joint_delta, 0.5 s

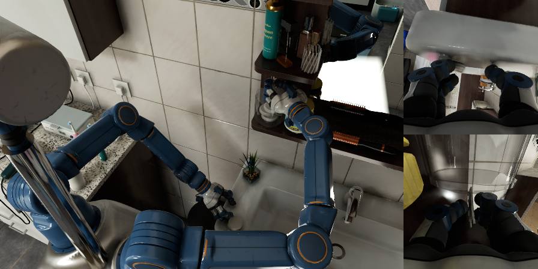R joints -109 -81 -80 91 -35 34 -151, 611 -263 1301, 67 74 0, -74 67 0, 8, tips 0 -16 116, 15 15 118, -15 15 118. L joints 3 91 18 87 67 13 120, 410 -185 850, -2 -77 -64, 98 10 -15, 44, tips 0 34 116, 14 -33 117, -15 -32 117. Torso joints 340. Camera -213 -455 1967, 60 34 -72, 43 -90 -7

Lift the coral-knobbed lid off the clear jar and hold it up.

R500500500499500500500492t500508497i500491500m500492501 L493501492497499507510480t500492498i501507498m500506498
